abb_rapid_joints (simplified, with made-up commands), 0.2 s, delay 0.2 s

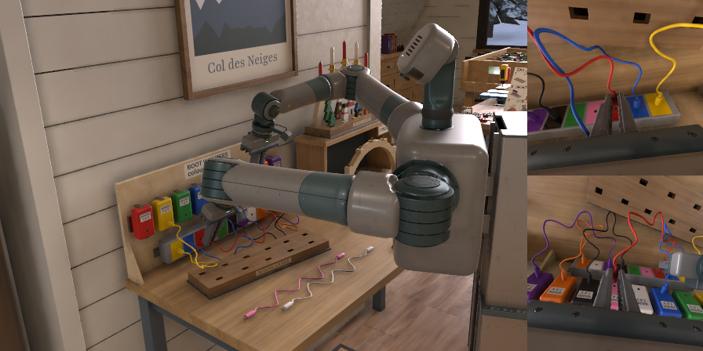R joints 112 58 -110 114 -94 81 -100, 594 -357 213, 24 -11 -96, 42 91 0, 11. L joints 91 -10 -112 69 -110 54 -113, 705 -212 60, 46 -21 -86, 41 91 0, 11. Torso joints 681. Base. Camera 47 1173 784, 30 -90 -32, -95 -30 -5
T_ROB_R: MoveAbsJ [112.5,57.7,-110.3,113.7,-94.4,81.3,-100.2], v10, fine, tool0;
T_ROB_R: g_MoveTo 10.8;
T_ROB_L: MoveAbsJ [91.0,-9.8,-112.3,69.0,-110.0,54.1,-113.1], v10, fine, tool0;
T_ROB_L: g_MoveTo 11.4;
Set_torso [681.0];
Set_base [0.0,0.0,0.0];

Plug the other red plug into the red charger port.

T_ROB_R: MoveAbsJ [112.4,57.8,-110.3,113.6,-94.5,81.3,-100.3], v10, fine, tool0;
T_ROB_R: g_MoveTo 0.3;
T_ROB_L: MoveAbsJ [90.7,-10.4,-112.2,67.6,-109.5,54.0,-114.2], v30, fine, tool0;
T_ROB_L: g_MoveTo 0.2;
